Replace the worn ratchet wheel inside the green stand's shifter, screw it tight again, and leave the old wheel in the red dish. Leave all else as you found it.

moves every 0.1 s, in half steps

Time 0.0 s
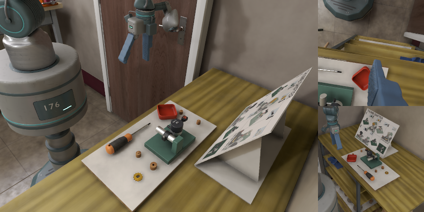C538 R489595439499600500575500566090e423463438

R497498500
E509501
E533502
E566505
E601507
E626509
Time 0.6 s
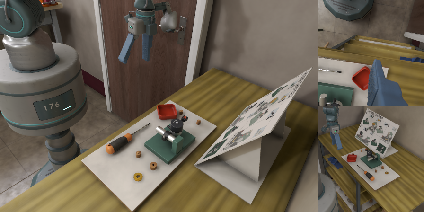C538 R489595439499600500575501566090e423463438

E638510
E635509
E617508
E586506
hold
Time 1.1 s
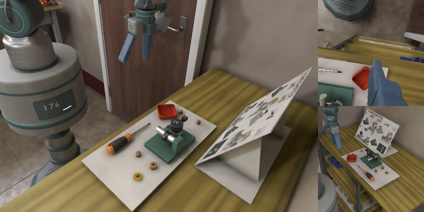C538 R489595439499600500575501566090e423463438

hold
hold
hold
hold
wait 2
B498502500
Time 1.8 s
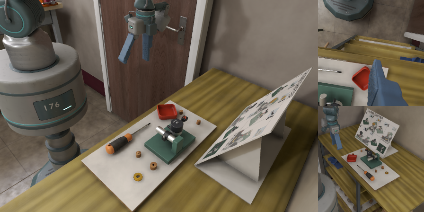C538 R489595439499600500575500566090e423463438

B493510500
B484522500
B474534500
B468543500
B466546500
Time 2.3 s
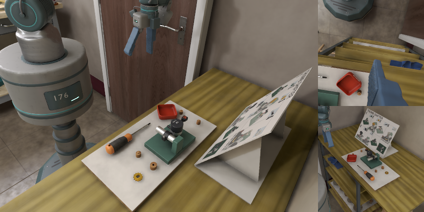C538 R493595458499600500575500566090e426463454

B467544500
B472538500
B480527501
B490514501
hold
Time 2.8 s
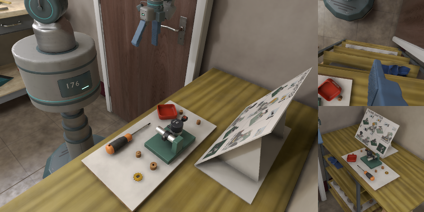C538 R497595476499600500575501566090e430463474

hold
hold
hold
hold
hold
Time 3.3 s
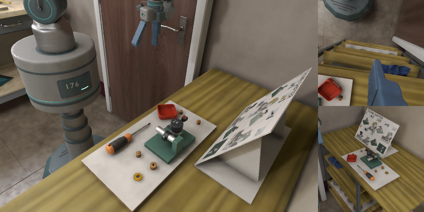C538 R497595475499600500575501566090e430463474

hold
R495498490503504500460
R493500481508508499460
R489500461516512500460
R484502445521518500476
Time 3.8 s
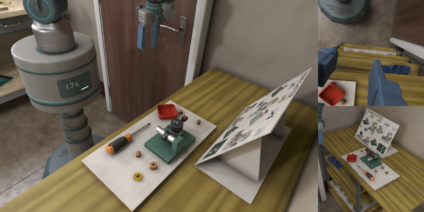C538 R495596469499600508580496560048e430463471

R479504424528526500500
R476504410534532498500
R473504400537534499500
R472506399538534501500
R474506397539536500500
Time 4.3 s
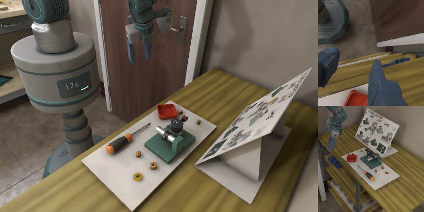C538 R490597445507592539593480530047e431465453

R476504397538536500500
R475504398539536501500
R476504398539534501500
R476504397539534499500
R475502397538536500500
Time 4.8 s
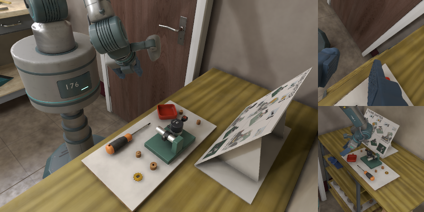C538 R484598417525572565596475490047e432476426

R477502395539536501500
R478502396539536499500
R480504396539536500500
R480502397538536500500
R480502397538534499500
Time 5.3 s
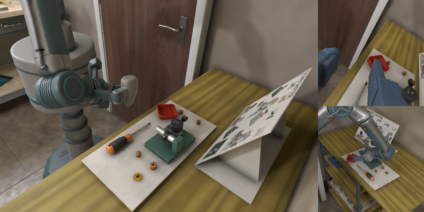C538 R478599389548546574587486452047e425494400

R481502400536534498500
R485502415532530499500
R489500436526524500500
R495500458516516501500
R497498474510510500500
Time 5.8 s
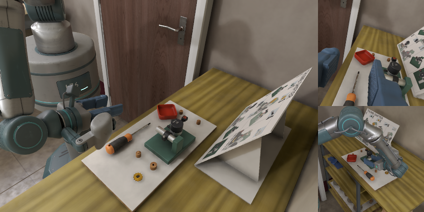C538 R474600371564529571575499434047e417510386

R498498490
hold
hold
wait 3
R501496504
R502494506
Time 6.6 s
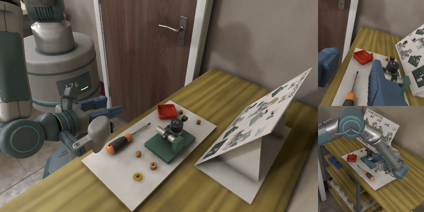C538 R474600369565528571574500432047e416511385

hold
hold
hold
R500502503
R500512503e500520497
R500526503e500534497
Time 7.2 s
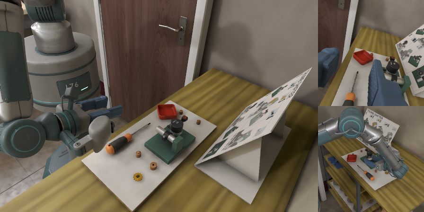C538 R474601370565528571574500432047e417512385

R500540503e500546497
R500550503e500554494
R500550503e502554496
R500542503e500550497
R500540503e501548499
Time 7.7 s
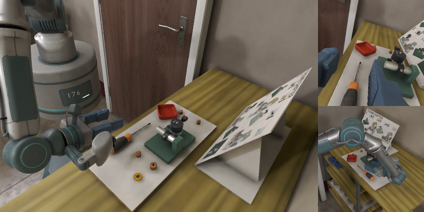C538 R474613370565528571574500432047e417524385

R500540503e502548499
R500542503e502548499
R500540503e502546499
R500540503e502546499
R500538503e502546499
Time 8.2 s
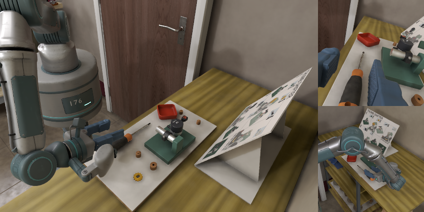C538 R474625370565528571574500432047e417535385

R500532503e500542500
R501520502e500530503
hold
R501498504
hold
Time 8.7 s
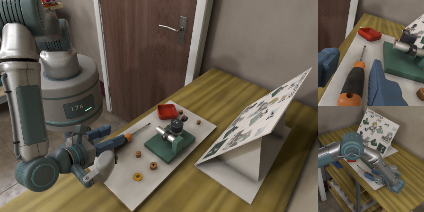C538 R474629370565528571574500432047e416541386

hold
hold
hold
R501502502
R501506502
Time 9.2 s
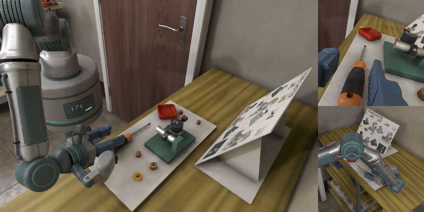C538 R474630370565528571574500432047e417541385

R503506503
R503506503
R503506503
R501506502
R501506502
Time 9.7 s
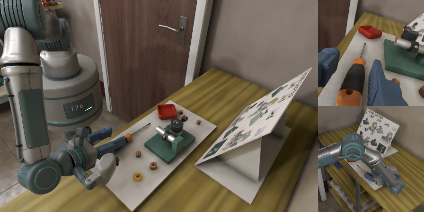C538 R475632370565528571574500432047e417543385

R501508502
R500508503
R500508503
R500508503
R500508503
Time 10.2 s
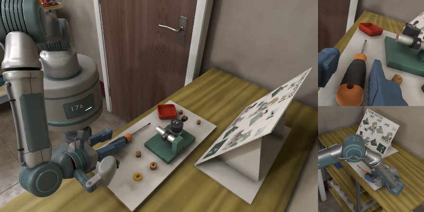C538 R475635369565528571574500432047e417545384

R501508504
R500508503
R500508503
R500508503
R500508503
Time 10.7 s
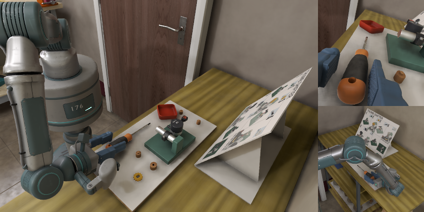C538 R475638370565527571574500432047e418547383

R500508503
R500506503
R501504502
R501502502
R500504503
